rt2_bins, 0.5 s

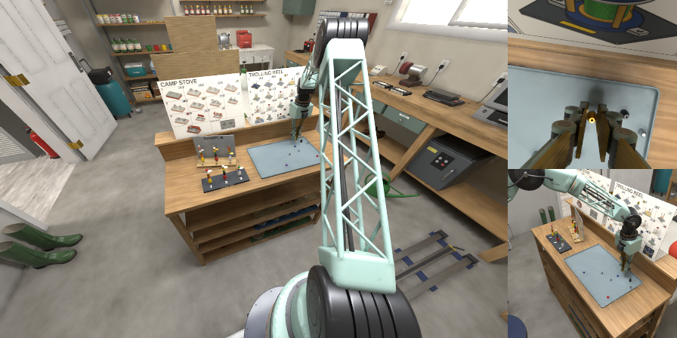R 902 -436 914, 1 0 -100, 0 -100 0, 14. Camera 56 182 1583, 67 -25 -70, -34 -94 0

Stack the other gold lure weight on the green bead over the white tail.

0 103 194 164 128 128 128 241
